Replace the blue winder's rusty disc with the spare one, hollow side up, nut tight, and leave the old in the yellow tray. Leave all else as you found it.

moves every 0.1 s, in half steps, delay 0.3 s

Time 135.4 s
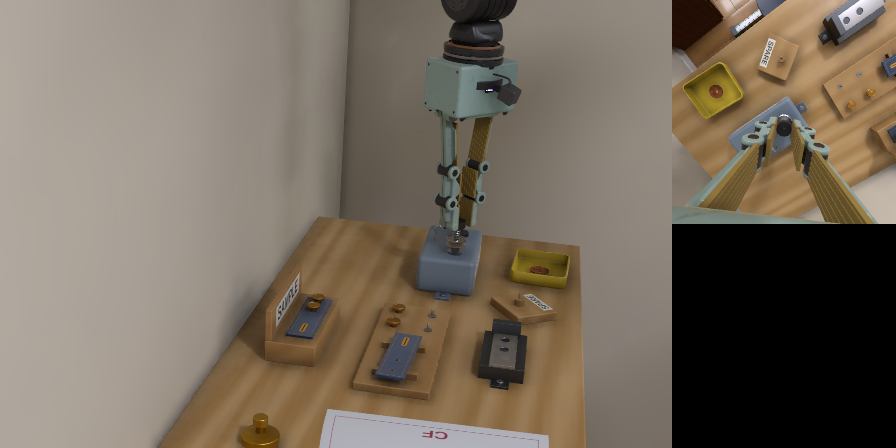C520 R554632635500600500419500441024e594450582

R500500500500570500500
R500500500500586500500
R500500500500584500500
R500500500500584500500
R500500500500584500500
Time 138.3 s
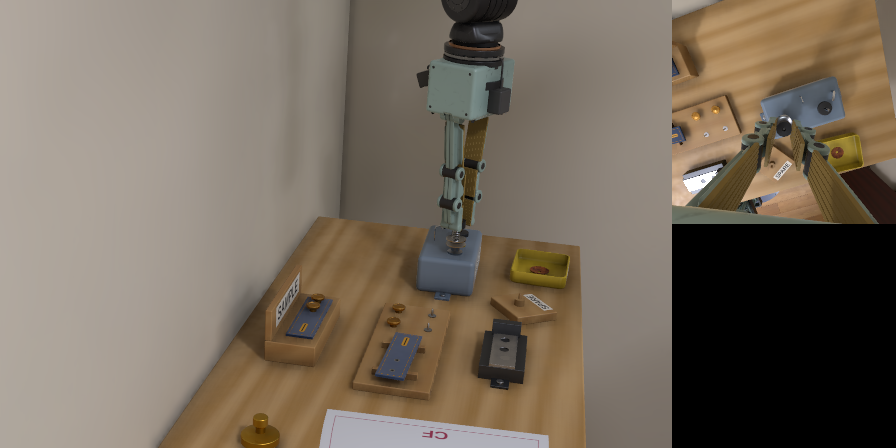C520 R554632635499600501562500579024e594450582

hold
hold
hold
hold
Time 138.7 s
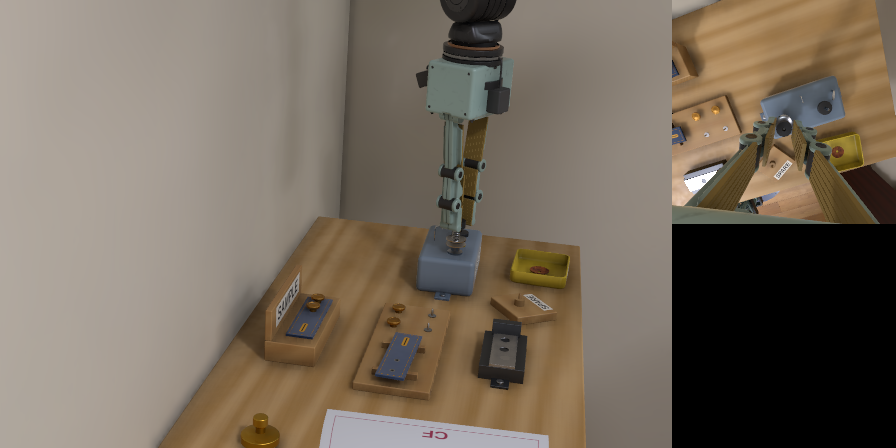C520 R554632635500600500562500578035e594450582

hold
R500482500
R500462500500500500540
R505440493500500500540
R510430487500500500540
R516418482500500500540
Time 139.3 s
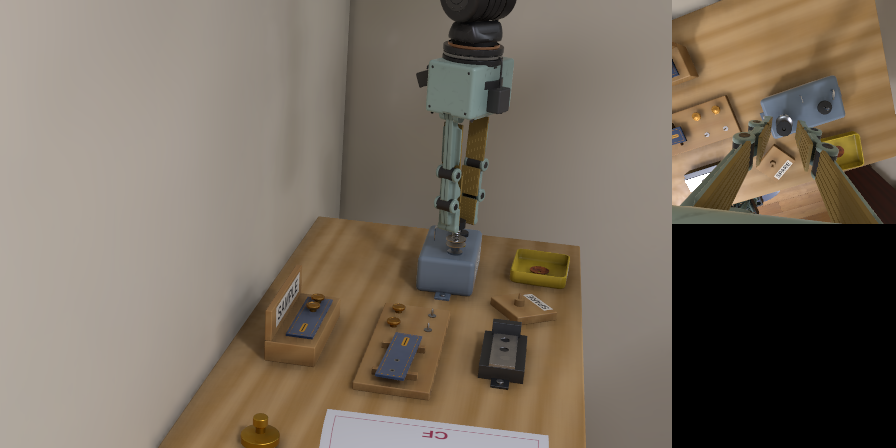C520 R554631635500600500562500578042e595450581

R519410476500500500540
R521410475499500498540
R519418476499500498540
R513438484497500500540
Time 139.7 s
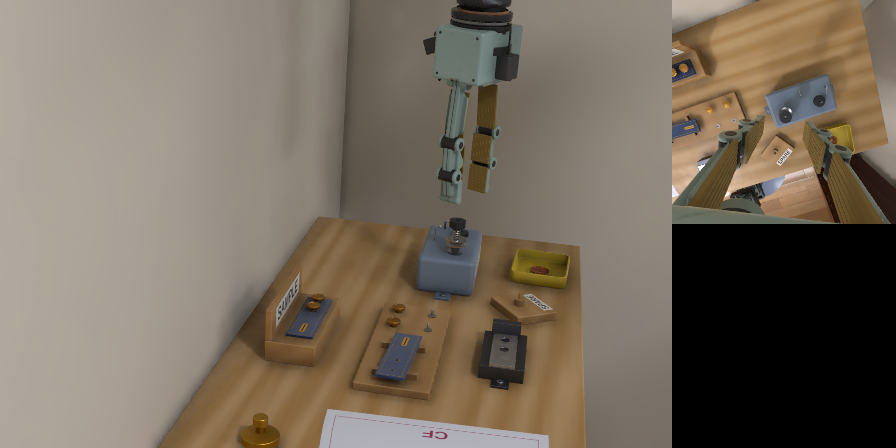C520 R556617633500600501562500578075e602442571

R508458488496500498540
R503480495497500497540
R502494499499500498540
R500502500499500498527
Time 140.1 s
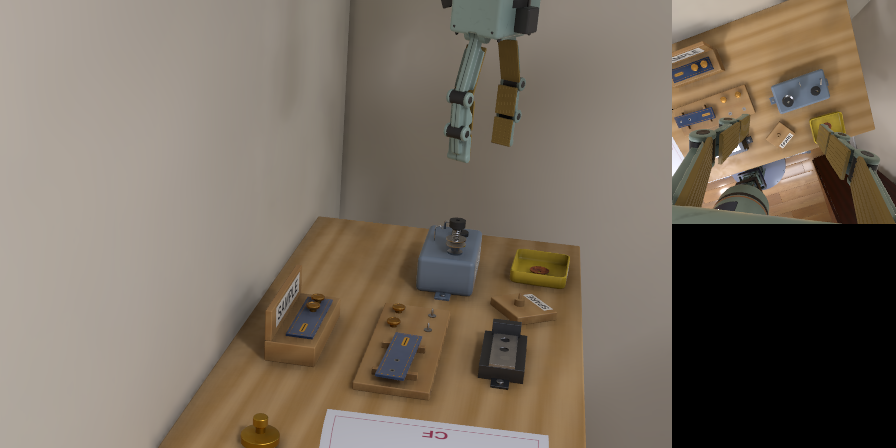C520 R560600628499600501562500578120e612434559

hold
hold
hold
hold
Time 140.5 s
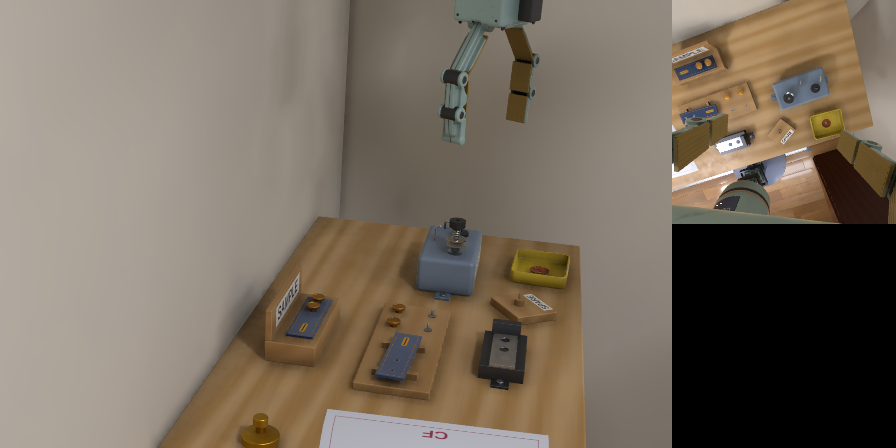C520 R561597627500600500562500578176e613433557

R500500500
hold
hold
hold
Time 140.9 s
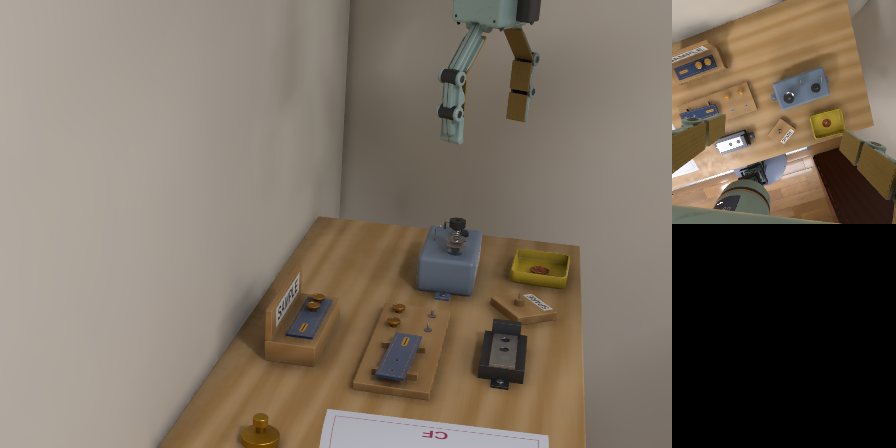C520 R560598627500600500562500578176e613433558

hold
hold
hold
hold
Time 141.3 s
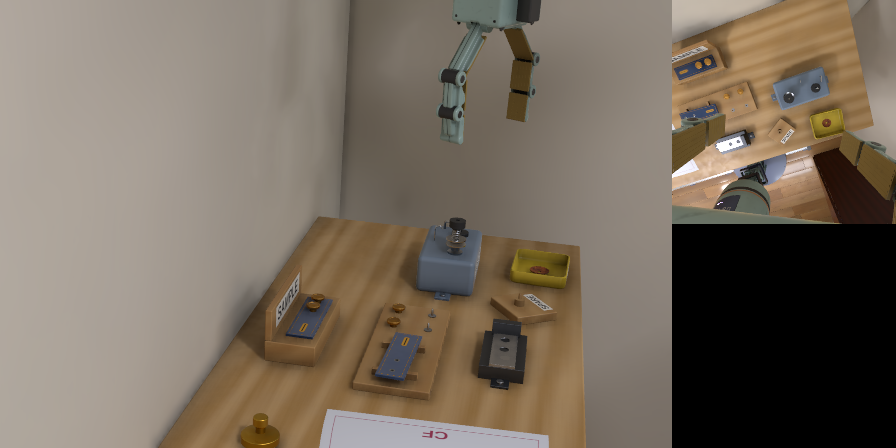C520 R560598627500600500562500578176e613433557

hold
hold
hold
hold
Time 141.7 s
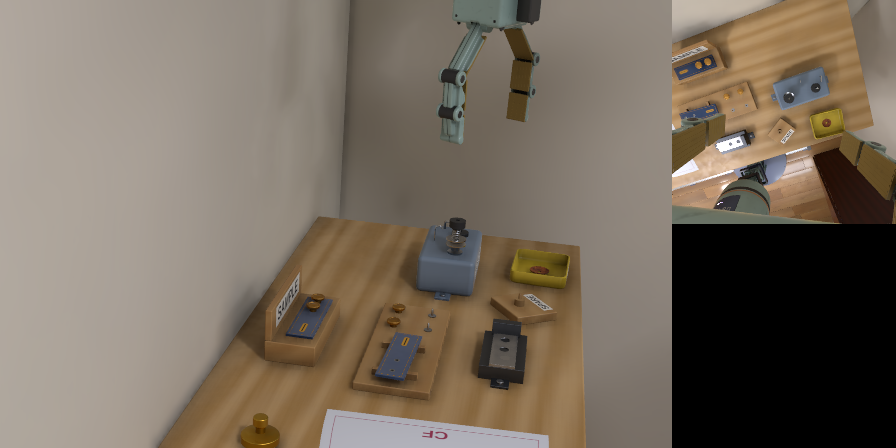C520 R560598627500600500562500578176e613433557

done
